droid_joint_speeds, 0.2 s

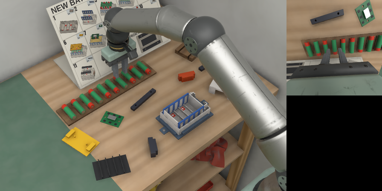R joints 0 57 4 62 -3 62 4, 710 26 66, -1 0 -100, 0 100 0, 26. Torso joints 525. Base. Camera -104 582 1065, 51 -41 -75, -63 -78 0

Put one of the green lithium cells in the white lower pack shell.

[-0.01, 0.06, -0.01, -0.05, -0.02, -0.01, -0.02, 0.76, 0.000, 0.000, 0.000, 0.00]
